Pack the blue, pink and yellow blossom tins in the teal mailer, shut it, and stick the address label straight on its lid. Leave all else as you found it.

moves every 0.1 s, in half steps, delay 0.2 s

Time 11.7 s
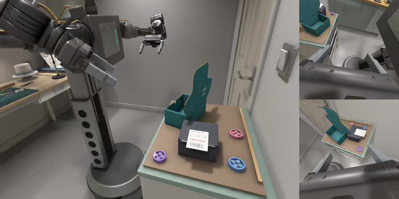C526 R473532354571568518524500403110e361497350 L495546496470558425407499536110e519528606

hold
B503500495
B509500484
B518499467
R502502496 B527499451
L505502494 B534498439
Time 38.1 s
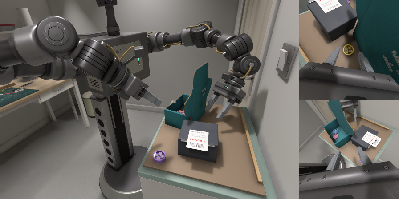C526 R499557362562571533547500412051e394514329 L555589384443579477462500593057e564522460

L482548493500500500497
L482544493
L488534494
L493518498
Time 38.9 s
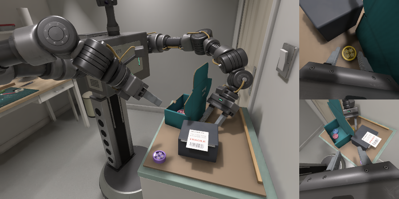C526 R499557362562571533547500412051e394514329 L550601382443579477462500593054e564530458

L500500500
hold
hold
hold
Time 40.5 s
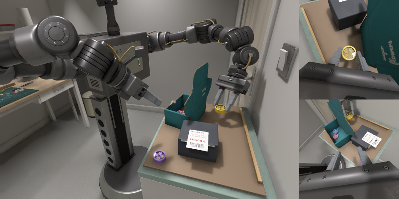C526 R500557362562571533547500412051e394514329 L566583389456583467440501580043e572519472

L529414564508462491500
L516414573510464493500
L500416578508464494500
L479428581508468497500e506446586
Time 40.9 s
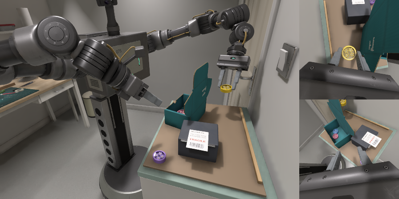C526 R500557362562571533547500412051e394513329 L573566401471587461421501561043e579510488

L461440580508472497500e500448578
L433462571509474498500e493454563
L413486554507478500500e490464540
L399516527506482501500e490478507
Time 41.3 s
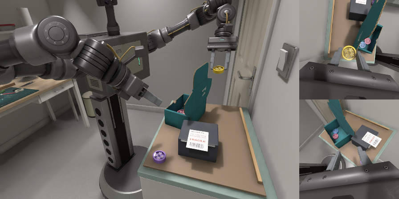C526 R500557362562571533547500412051e394513329 L568552417483590459409502542043e580499505

L397536501504486502500e493496470
L405556475504490502500
L414566457503492500500
L428572442
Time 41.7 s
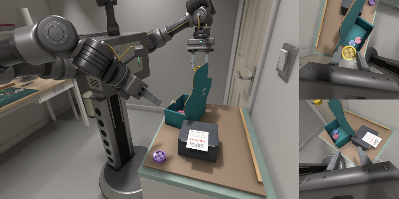C526 R499557362562571533547500412051e394514329 L548556422489591461405501530043e578495508

L439570436498502501500
L451568432495510504500
L460564435494514502500
L474552447494514502500
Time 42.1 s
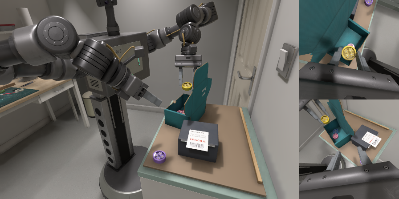C526 R499557362562571533547500412051e394514329 L534570410489592461404500529043e576500490

L485538464496510501500
L495518484
L499506496498502501500
hold
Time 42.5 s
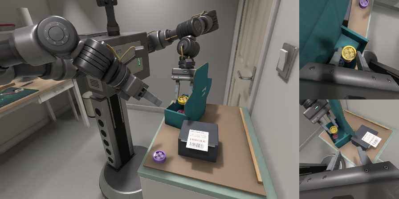C526 R500557362562571533547500412051e394514329 L529580400484590460407500537043e574509479

hold
hold
L500514497
L499532496
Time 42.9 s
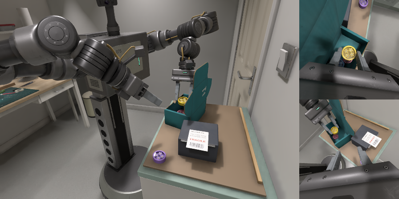C526 R500557362562571533547500412051e394514329 L529580400483590459407500537043e574511479

L500552493
L500562490
L497564490e499538483
L496560491
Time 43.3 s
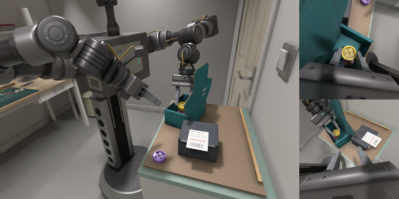C526 R499557362562571533547500412051e394514329 L529587398483590459407500537043e575515477

L497546492
L499532496500500500510
L500514497500500500508
hold
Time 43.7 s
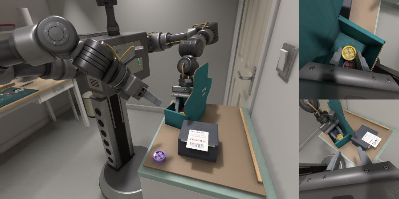C526 R499557362562571533547500412051e394513329 L528598396483590459407500537043e574522474

hold
hold
hold
R514504489499496498500 L503484508
R529510475498490497500e525494496 L505464514
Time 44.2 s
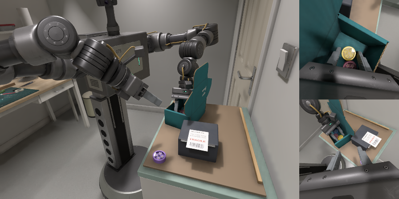C526 R499557362562571533547500412051e394513329 L528600396483590459407500537051e574524473

R551516461499482496500e544492492 L510438520
R569520452500476493503e564496489 L512422526
R585526450501472489500e586502487 L513412533497500500500
R594528455503470488505 L512410541496500501500
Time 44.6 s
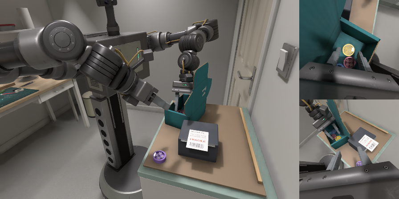C526 R507559357561570538555498416051e399513328 L530591399484590459407500537051e575519476

R602530475509470488500 L513414553492500503500
R604532501511472489500 L517420565489502506493
R590536532514476492500 L529424568486506508500
R569534553514482495500 L541428564486510508485
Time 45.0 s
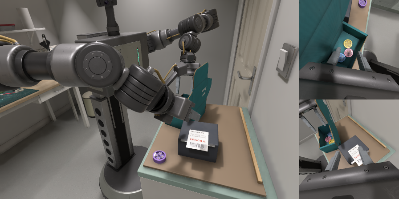C526 R526565349556563554571497430056e419514326 L532573408483588455407501537051e578508488

R538528556512488496500 L554432554485512507500
R514520545509492496500 L564438541485516507500e516504603
R499510526 L580448522488518507500
L587462502489520509500
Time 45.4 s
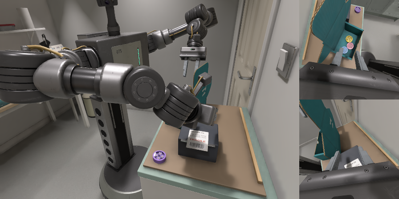C526 R538571359551556565579500439056e436520327 L541559421475582448410500543036e583506510

L581488478490520507500
L565510463492518506497
L535524460495514504497
L510524470496508501497
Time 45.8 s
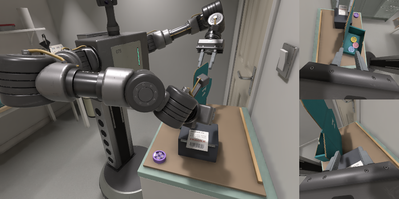C526 R538572361551555567580500440056e436522327 L558553420464576446417500556036e585509521

L498514484497504500500
L499504496
hold
hold
